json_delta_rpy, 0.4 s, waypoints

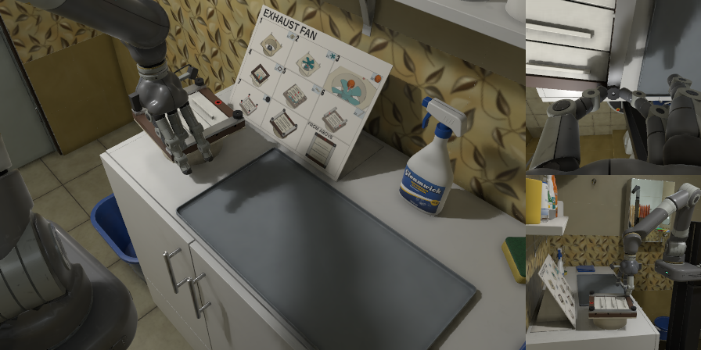R 486 220 123, -1 -7 -100, -13 -99 7, 18, tips 0 -22 175, 30 98 175, 0 20 177, -30 104 173. Camera 26 -463 809, 53 47 -71, 65 -76 -2

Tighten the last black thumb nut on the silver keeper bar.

{"arm": {"position": {"x": 0.6, "y": -0.8, "z": -0.1}, "rotation": {"roll": 0.0, "pitch": 0.0, "yaw": -14.3}, "grip": 0.02, "thumb": {"thumb_x": 0.0, "thumb_y": 21.5, "thumb_z": -8.8}, "index": {"index_x": 0.0, "index_y": -0.2, "index_z": 0.1}, "middle": {"middle_x": 0.0, "middle_y": -33.3, "middle_z": -17.1}, "ring": {"ring_x": 0.0, "ring_y": 4.4, "ring_z": -3.1}}}
